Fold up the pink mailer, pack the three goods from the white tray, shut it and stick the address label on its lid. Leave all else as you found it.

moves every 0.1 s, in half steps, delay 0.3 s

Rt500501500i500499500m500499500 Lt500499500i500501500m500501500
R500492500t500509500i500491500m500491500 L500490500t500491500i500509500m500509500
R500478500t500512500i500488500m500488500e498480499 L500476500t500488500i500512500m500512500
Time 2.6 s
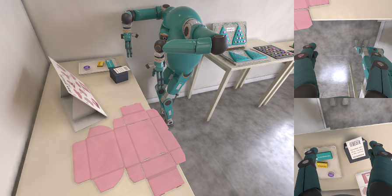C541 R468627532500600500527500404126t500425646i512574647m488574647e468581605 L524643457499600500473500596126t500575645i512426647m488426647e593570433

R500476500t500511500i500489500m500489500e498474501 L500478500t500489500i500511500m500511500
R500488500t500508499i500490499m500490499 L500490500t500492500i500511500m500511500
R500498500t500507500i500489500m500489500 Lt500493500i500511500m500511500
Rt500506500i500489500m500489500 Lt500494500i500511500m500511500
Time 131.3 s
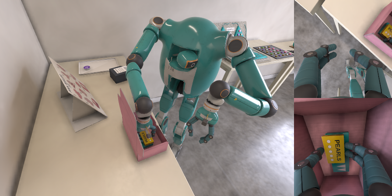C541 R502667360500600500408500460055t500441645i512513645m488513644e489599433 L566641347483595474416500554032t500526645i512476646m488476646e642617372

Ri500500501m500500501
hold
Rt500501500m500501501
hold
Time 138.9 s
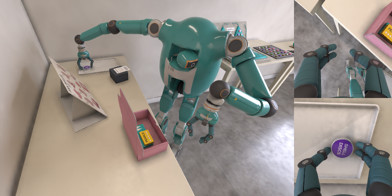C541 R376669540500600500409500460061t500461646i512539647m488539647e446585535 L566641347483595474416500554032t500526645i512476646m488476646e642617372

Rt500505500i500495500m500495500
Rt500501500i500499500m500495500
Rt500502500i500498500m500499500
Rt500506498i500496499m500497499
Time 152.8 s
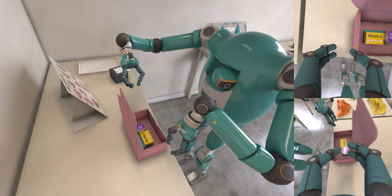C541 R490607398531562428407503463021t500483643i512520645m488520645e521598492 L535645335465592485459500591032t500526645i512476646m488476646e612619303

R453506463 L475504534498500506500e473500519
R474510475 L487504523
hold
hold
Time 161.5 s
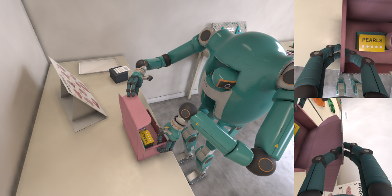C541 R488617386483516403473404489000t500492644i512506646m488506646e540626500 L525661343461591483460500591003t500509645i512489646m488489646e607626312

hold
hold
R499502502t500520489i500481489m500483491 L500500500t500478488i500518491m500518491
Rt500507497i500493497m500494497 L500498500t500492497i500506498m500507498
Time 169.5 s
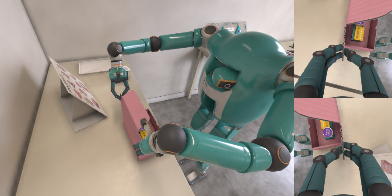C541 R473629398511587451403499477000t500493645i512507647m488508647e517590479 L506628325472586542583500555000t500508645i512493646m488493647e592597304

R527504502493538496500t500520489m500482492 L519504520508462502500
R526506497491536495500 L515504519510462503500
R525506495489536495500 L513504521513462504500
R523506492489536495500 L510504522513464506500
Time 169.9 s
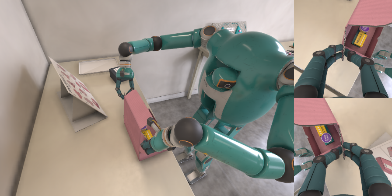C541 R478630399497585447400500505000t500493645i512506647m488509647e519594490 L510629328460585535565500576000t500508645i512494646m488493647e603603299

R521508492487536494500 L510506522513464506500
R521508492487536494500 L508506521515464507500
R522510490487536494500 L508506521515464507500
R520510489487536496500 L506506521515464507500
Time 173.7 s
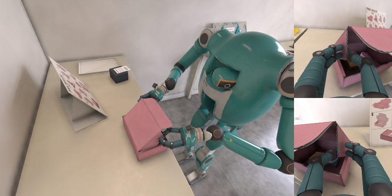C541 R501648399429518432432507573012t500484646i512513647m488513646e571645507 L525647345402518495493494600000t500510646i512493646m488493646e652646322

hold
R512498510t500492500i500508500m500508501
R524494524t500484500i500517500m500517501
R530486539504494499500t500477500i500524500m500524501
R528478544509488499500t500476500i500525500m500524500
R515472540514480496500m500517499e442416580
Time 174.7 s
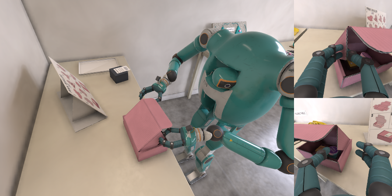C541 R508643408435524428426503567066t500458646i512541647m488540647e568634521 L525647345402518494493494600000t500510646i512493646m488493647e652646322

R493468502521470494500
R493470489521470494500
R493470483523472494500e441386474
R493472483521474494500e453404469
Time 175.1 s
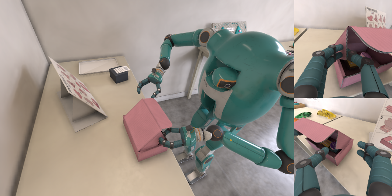C541 R506636414453538420413497549073t500455645i512544647m488544646e549604532 L525647345402518494493494600000t500510646i512493646m488493647e652645322

R493474481518476495500e461414465
R493472481518476495500e467424463
R493472481518476495500e472434462
R496474480518476495500e475454465
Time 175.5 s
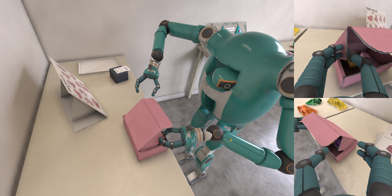C541 R504630411474554420404495527073t500455645i512544647m488544646e537579528 L525647345402518494493494600000t500510646i512493646m488493647e652646322

R497474476518474495500e474476463
R498472472521472494500e472490456
R507482458521470494500e462500438
R514496440521470494500
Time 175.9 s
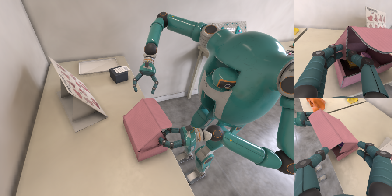C541 R503625407487563424401495512073t500455645i512544647m488544646e531565520 L525647345402518494493494600000t500510646i512493646m488493647e652646322

R521514425523470494500
R524516415520470496500
R527522412520472496500
R527522412520472496500
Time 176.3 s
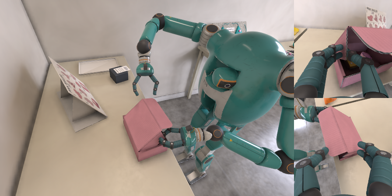C541 R505622396509576436401500487073t500455645i512544647m488544646e523565507 L525647345402518494493494600000t500510646i512493646m488493647e652646322

R523520424518476495500e485504385
R518516443516482496500e497500409
R510508467508490500500 Li500501500m500505499
hold
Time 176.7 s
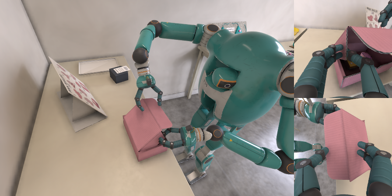C541 R511627378525584452406508466073t500455645i512544647m488544646e515569481 L525647345402518494493494600000t500510646i512493646m488493647e652646322

hold
hold
R500514500 Lt500493497m500504499
R502526499500502500500 L502500501t500497499i500501500m500502500
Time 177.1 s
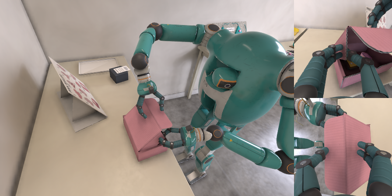C541 R513628372528586458409511460073t500455645i512544647m488544646e514569468 L525647345402518494493494600000t500510646i512492646m488493647e652646322

R502530499 L504500501t500501500i500499500m500499500
R502526501 L506500500t500502500i500498500m500498500
R502518501 L519496500t500503500i500496500m500497500
L536492499t500504500i500495500m500496500
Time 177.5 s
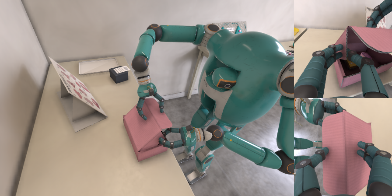C541 R513631372528586458409510461073t500455645i512544647m488544646e514570468 L525647345402518494493494600001t500510646i512492646m488492647e652646322

L557488484t500510498i500489500m500488499
Rt500501501 L569484467t500518497i500482500m500482499
Rm500498501 L561484450498508499500t500525497i500475500m500476499e570442444
L544486445496518501500t500518500i500481500m500481500e554426427
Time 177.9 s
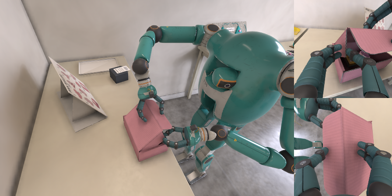C541 R514634372528586457408510461074t500454645i512544647m488545646e514572468 L530646345402518495494493600009t500515647i512489646m488489648e657645322

L514494460496528501500t500508501e522430429
Rt500501500 L490504484494536500500t500501501
Rt500503500i500498500m500497500 L477504493491538501500
Rt500506500i500496500m500495500 L476508495492538500500i500499500
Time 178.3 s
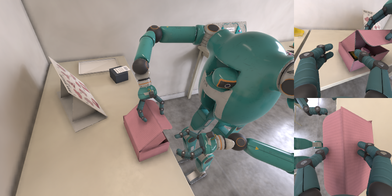C541 R514635372528586458408510461074t500454646i512544647m488545647e514572468 L543643334402518503503496600056t500539645i512465647m488466647e671634312

L478508495492538500500
Rm500496500 L478508495492538500500
L476508495492538500500
Rt500505499i500496499m500494499 L476508495492538500500
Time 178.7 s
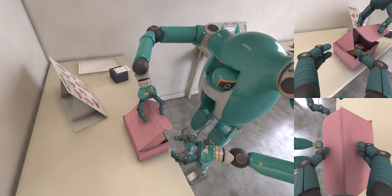C541 R514635372528586458408510461071t500456646i512542647m488545647e514572468 L539643333406519530530501595059t500539646i512463646m488463647e665619297

Rt500504499i500497499 L476508495492538500500
Rt500502500i500499500m500495500 L478508495492538500500
Rm500496500 L478506495492538500500
Rt500499500i500501500m500497500 L476506497492538500500e429490501
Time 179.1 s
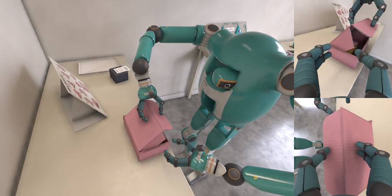C541 R514635372528586458408510461067t500458646i512539646m488544647e514572468 L534645332418521554556507583059t500539646i512463646m488463647e651606288

Ri500501500 L476506497492538500500e426498509
L476508497490538499500
Ri500501500m500498500 L473506498490538499500
Ri500501500 L470510501492536500500
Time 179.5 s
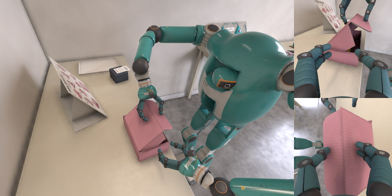C541 R514635372528586458408510461067t500458646i512539646m488544646e514572468 L529646331436525573577511563059t500539646i512463646m488463647e635601286

L455516516494528500500
L444524531496518501500
Ri500501500 L458526529
L479524514500502500500
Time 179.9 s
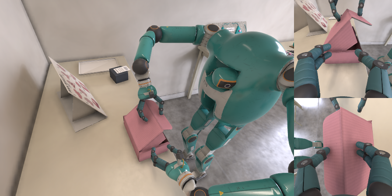C541 R514635372528586458408510461067t500458646i512540646m488543646e514572468 L524648331456529585590514542059t500539646i512463646m488463647e617601291

L494522506
Rm500499500 L498520508
L500520506
L500520506
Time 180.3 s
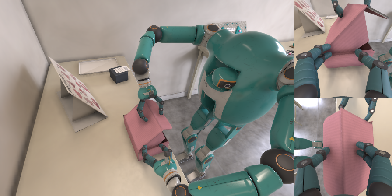C541 R514635372528586458408510461068t500457645i512540646m488543646e514572468 L515652336463530588593515534060t500539646i512461646m488463647e604605299

Li500502501
hold
hold
R498502499496502507500t500503500i500498500m500497500
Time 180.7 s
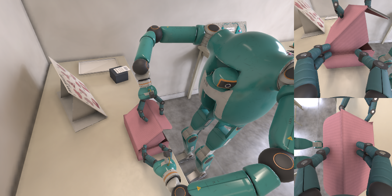C541 R514635372528586458408510461068t500457645i512541646m488543646e514572468 L515652336463529588593514534060t500539645i512461646m488463647e603606300

R498506499493502517500t500505500i500496500m500495500 Li500502501
R498510501490500524500t500506500m500495500
R498514501487500529500t500506500i500496500m500495500
R498516501486500531500t500506499i500496500m500495500 Lm500499500
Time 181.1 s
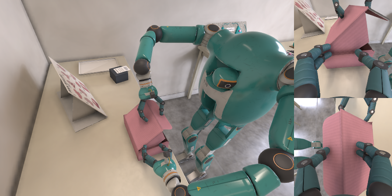C541 R514635372524586456408506462066t500458645i512540646m488542646e514572469 L515652336463529588593514534060t500539645i512462646m488463647e603606300

R498516501486500531500t500506499i500496500m500495500e501480517 Li500502502
R498518501486500533500t500506500i500495500m500495500e500486513
R498518501486500533500t500506500m500496500 Li500502501
R496516499486500531500i500496500 Lt500500501
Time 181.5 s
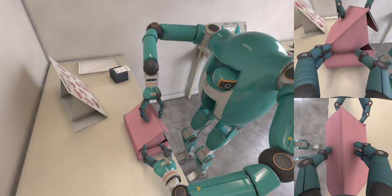C541 R514638372505585448409483462056t500463645i512535646m488536646e514570473 L515652336463529588593514534059t500539645i512462646m488463647e603606300

R492514498486500531500
R490512497489502528500
R490510497491502522500
Rt500501501i500501500m500499500 Li500500499
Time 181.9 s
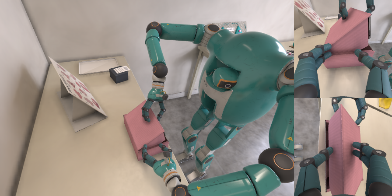C541 R514641372488580441415461464048t500467645i512532646m488532646e514570476 L515652336463529588593514534059t500538645i512463647m488462647e603606300

Lt500502500
R492502500499502502500
Li500499500m500501500
R492504498
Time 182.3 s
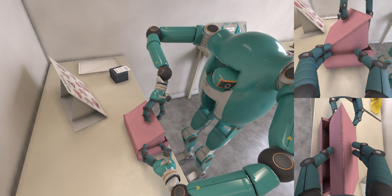C541 R514642372477573436422446467047t500467645i512530646m488532646e515576479 L515652337464529588593514534058t500538646i512463647m488462647e602606300

hold
R498502499500500500500t500502500 L498502499500500500500t500502501
hold
Lm500501500
Rt500502500 Lt500501500
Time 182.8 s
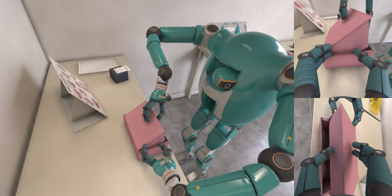C541 R514642372476573435423446467047t500467646i512531646m488531646e515576479 L515652337464529588593514534059t500538645i512463647m488462647e602606300

hold
hold
Lt500500499
Lm500502500
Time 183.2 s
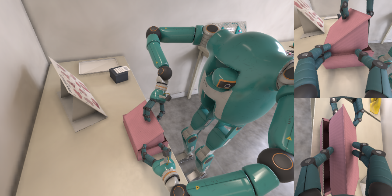C541 R514642372477573435423446467047t500467646i512531646m488531646e515576479 L515652337464529588593514533060t500539646i512463647m488462647e602606300

hold
R494504498 L502508501
R489506496 L503518503498500501500
R489506496502502501500 L505522504496498501500
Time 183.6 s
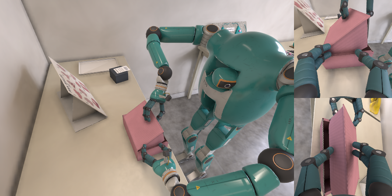C541 R514642372477572435423446467046t500468646i512531646m488531646e515576479 L515652337464529588593514534060t500539645i512462647m488462647e602606300

R490506497t500502499 Lt500500501
Li500502499
Li500503499
Lt500502501i500504499
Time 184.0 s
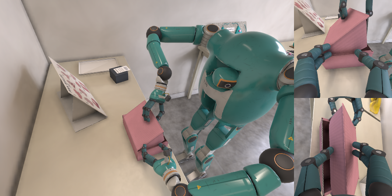C541 R513642372476573436423446467047t500468646i512531646m488531646e515576479 L515652337462529588593515535059t500538645i512460647m488463647e603606300

R495510503498502508500t500501500 Lt500503501
R500522506492500519500 Li500505500
R504530507492500520500
R505530510t500501501 Lt500504501
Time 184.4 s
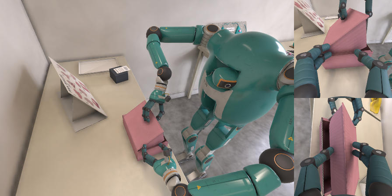C541 R513642371476572435423445467046t500468645i512531646m488531646e515576479 L515652337463529588593514534059t500537645i512460646m488463647e603606300

R503524509503502497500 Li500499500m500501500
R499514510510502482500t500501501m500497500e495474494
R496508511513502471500m500495500e493450489 Lt500505500
R496504511516502467500m500493499
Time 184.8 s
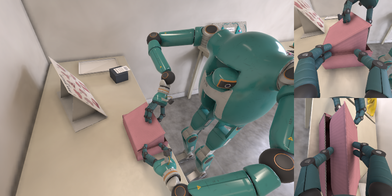C541 R516647373470567432429437469048t500468645i512531646m488534647e516586481 L515652337463529588593514534056t500537646i512464646m488463647e603606300

R496504511517502465500t500503499m500492499 Lt500506500m500501500
R499504510515500465500t500501499m500491499 L502522501m500499500
R501506509514500469500t500500499m500491499 L509502490m500499500
R503512505512502474500t500499500m500490499 L521468473
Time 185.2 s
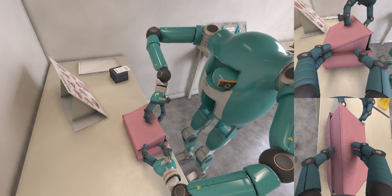C541 R516648375482576438419452465049t500468646i512531646m488536647e515577480 L515652337463529588593514534057t500537645i512463646m488463646e603606300

R504518501511502478500m500490498 L536440452t500505501
R506518500507500483500 L552432441t500499500
R508520502504498489500m500493499e501508490 L550458453t500497500
R506522502503500490500 L525486479
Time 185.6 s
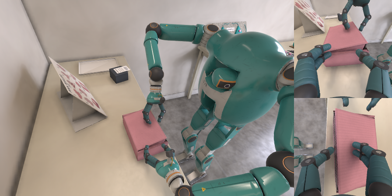C541 R517650377501584446410477463046t500469645i512531646m488532647e514571477 L518648333463531588593515534062t500542646i512463646m488462646e606604296

R502518501m500497500 Lt500497500
R502514501503500497500m500498500
Rm500500501 Lt500499500
Rm500501501
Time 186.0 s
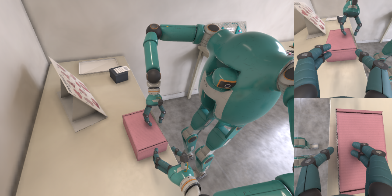C541 R518653377507585449409485462044t500468646i512531646m488527646e514572475 L526640325462531587593515534060t500540646i512463646m488462646e616596289

L498502499
Rm500502501
Rm500503501
Rm500504501
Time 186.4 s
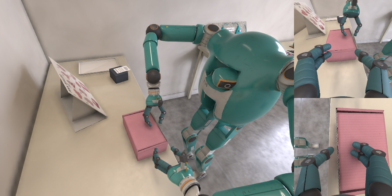C541 R518653377508586449409485462044t500468646i512531646m488527646e514572474 L526640325463531587593515534059t500539646i512463646m488462646e616596290

Rm500504501
Rm500505502 L501502498
Rm500505502
Rm500506502
Rm500507502
hold
R498508499m500508502
hold
R498504499m500509502
R502482501
R507456504m500509502
R511438504m500499500 L500500500
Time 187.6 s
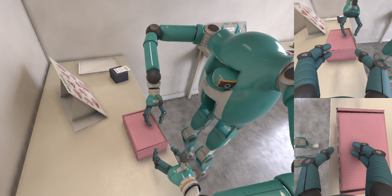C541 R518653377508586449409485462045t500468646i512531646m488528646e514572474 L526640325463531587593515534059t500539646i512463646m488462646e615596290

R511440504m500496499
R505466504m500495499
hold
R500502500m500498499
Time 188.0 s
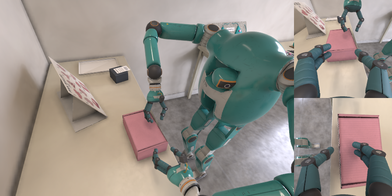C541 R519645378508586449409486462049t500468646i512531646m488537648e514567476 L526640325463531587593515534059t500539646i512463646m488462646e615596290

hold
hold
hold
Re499510502
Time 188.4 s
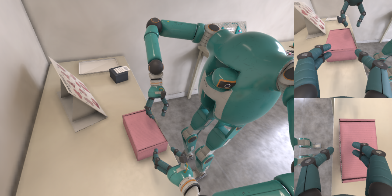C541 R520640378508586450409486462047t500468646i512531646m488532647e515565478 L526640325463531588593515534059t500539646i512463646m488462646e615597290

Re499534510
R500500500e499556516
Re501566517
Re504568514
R501500498e507568511
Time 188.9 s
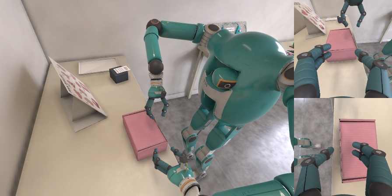C541 R520641378508586450409486462046t500468646i512531646m488531646e515568478 L526640325463531588593515534059t500539646i512463646m488462646e615596290

R499500498e510568507
Re513568504
Re516570501
R500500500e518570497
